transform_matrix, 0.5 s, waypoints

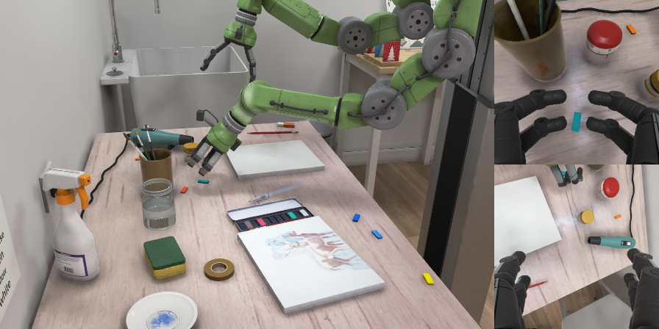R 559 -172 243, 31 10 -94, 95 -8 31, 126, tips 18 -74 147, 18 74 147, -18 74 147, -18 -74 147. L 640 51 50, 64 -5 -77, -8 -100 0, 24, tips 18 20 131, 18 -19 130, -18 -19 130, -18 20 131. Base. Camera 486 1205 592, 1 -91 -42, -100 -1 0
right matrix: 0.043 0.949 0.312 0.559 0.992 -0.077 0.099 -0.172 0.118 0.305 -0.945 0.243; gripper: 0.126; thumb: 0.018 -0.074 0.147; index: 0.018 0.074 0.147; middle: -0.018 0.074 0.147; ring: -0.018 -0.074 0.147
left matrix: 0.763 -0.081 0.642 0.640 -0.064 -0.997 -0.050 0.051 0.644 -0.003 -0.765 0.050; gripper: 0.024; thumb: 0.018 0.020 0.131; index: 0.018 -0.019 0.130; middle: -0.018 -0.019 0.130; ring: -0.018 0.020 0.131
base: 0.000 0.000 0.000

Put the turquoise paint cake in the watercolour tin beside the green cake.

right matrix: 0.043 0.949 0.311 0.559 0.992 -0.077 0.099 -0.172 0.118 0.305 -0.945 0.244
left matrix: 0.762 -0.081 0.642 0.638 -0.059 -0.997 -0.056 0.050 0.645 0.005 -0.764 0.009; thumb: 0.018 0.021 0.130; ring: -0.018 0.019 0.131
